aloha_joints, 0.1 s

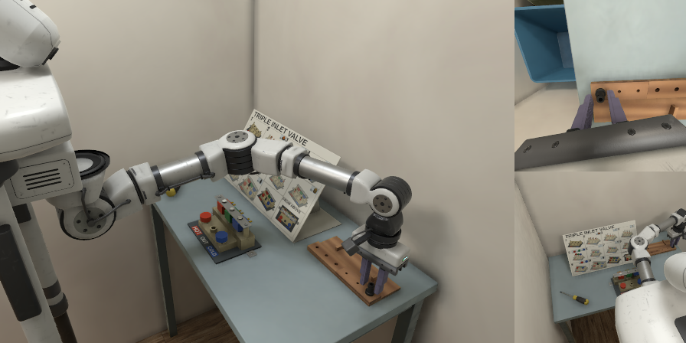R joints -1 100 93 72 79 90 99, 744 -359 46, -1 0 -100, -18 98 0, 26. Torso joints 545. Base. Camera 208 -750 646, 46 75 -47, 86 -51 1
[-0.017, 1.742, 1.627, 1.261, 1.384, 1.567, 1.722, 0.24, 0.545, 0.000, 0.000, 0.000]

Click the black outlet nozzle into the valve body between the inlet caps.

[-0.019, 1.732, 1.634, 1.267, 1.393, 1.557, 1.719, 0.24, 0.545, 0.000, 0.000, 0.000]
